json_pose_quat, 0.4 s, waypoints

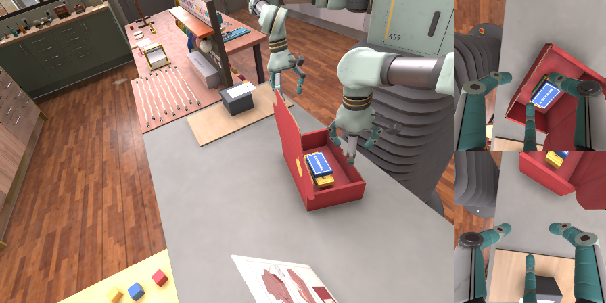R 388 -213 150, 9 24 -97, 91 -42 -2, 72, tips 0 -44 147, 38 22 147, -38 22 147. L 420 100 123, -3 2 -100, 79 61 -1, 70, tips 0 43 146, 37 -22 146, -37 -22 146. Base. Camera 854 413 650, -22 -70 -68, -85 48 -23
{"right": {"position": [0.388, -0.213, 0.150], "rotation": [0.079, -0.835, -0.535, -0.105], "gripper": 0.072, "thumb": [0.000, -0.044, 0.147], "index": [0.038, 0.022, 0.147], "middle": [-0.038, 0.022, 0.147]}, "left": {"position": [0.420, 0.100, 0.123], "rotation": [0.019, -0.441, -0.897, -0.004], "gripper": 0.070, "thumb": [0.000, 0.043, 0.146], "index": [0.037, -0.022, 0.146], "middle": [-0.037, -0.022, 0.146]}, "base": [0.000, 0.000, 0.000]}

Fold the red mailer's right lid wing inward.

{"right": {"position": [0.413, -0.223, 0.151], "rotation": [0.225, -0.932, -0.234, -0.165], "gripper": 0.073, "middle": [-0.039, 0.022, 0.147]}, "left": {"position": [0.410, 0.075, 0.109], "rotation": [0.017, -0.441, -0.897, 0.000], "middle": [-0.037, -0.021, 0.146]}}
